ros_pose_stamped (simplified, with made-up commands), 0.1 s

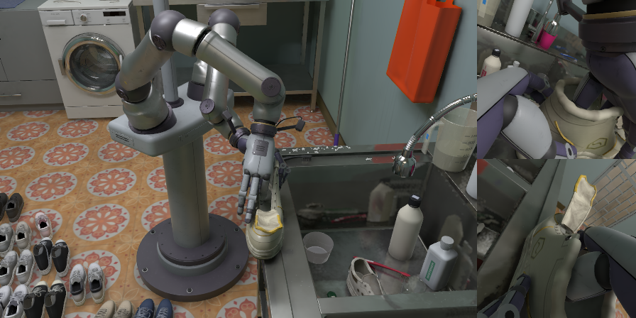R 574 -328 337, -11 -2 -99, 42 -91 -2, 48, tips 23 55 132, 24 68 139, 6 172 109, -19 126 131. L 565 -289 349, 50 -76 -41, -84 -55 0, 60, tips 17 -12 137, 26 -89 138, 5 -87 138, -15 -86 134. Camera 1003 -1015 985, -48 68 -55, 82 57 -1
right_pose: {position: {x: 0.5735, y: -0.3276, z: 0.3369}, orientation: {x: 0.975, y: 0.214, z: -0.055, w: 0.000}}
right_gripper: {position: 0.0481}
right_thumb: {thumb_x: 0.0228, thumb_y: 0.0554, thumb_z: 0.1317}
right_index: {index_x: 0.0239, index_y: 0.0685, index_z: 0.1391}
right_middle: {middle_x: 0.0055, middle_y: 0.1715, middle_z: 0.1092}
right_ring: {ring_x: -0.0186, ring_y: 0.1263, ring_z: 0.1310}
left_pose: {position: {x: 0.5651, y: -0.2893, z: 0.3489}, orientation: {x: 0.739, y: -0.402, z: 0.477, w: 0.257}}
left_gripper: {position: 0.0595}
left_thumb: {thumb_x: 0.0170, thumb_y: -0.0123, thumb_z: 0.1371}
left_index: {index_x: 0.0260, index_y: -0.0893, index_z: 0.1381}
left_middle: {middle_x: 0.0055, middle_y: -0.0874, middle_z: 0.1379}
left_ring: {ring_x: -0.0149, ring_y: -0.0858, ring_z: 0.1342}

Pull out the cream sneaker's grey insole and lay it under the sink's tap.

right_pose: {position: {x: 0.5730, y: -0.3283, z: 0.3357}, orientation: {x: 0.975, y: 0.214, z: -0.056, w: -0.003}}
right_gripper: {position: 0.0331}
right_thumb: {thumb_x: 0.0242, thumb_y: 0.0635, thumb_z: 0.1276}
right_index: {index_x: 0.0229, index_y: 0.0564, index_z: 0.1352}
right_middle: {middle_x: 0.0055, middle_y: 0.1713, middle_z: 0.1094}
right_ring: {ring_x: -0.0183, ring_y: 0.1256, ring_z: 0.1311}
left_pose: {position: {x: 0.5648, y: -0.2888, z: 0.3490}, orientation: {x: 0.738, y: -0.401, z: 0.476, w: 0.259}}
left_gripper: {position: 0.0447}
left_thumb: {thumb_x: 0.0183, thumb_y: -0.0443, thumb_z: 0.1311}
left_index: {index_x: 0.0250, index_y: -0.0717, index_z: 0.1362}
left_middle: {middle_x: 0.0055, middle_y: -0.0770, middle_z: 0.1359}
left_ring: {ring_x: -0.0149, ring_y: -0.0828, ring_z: 0.1335}
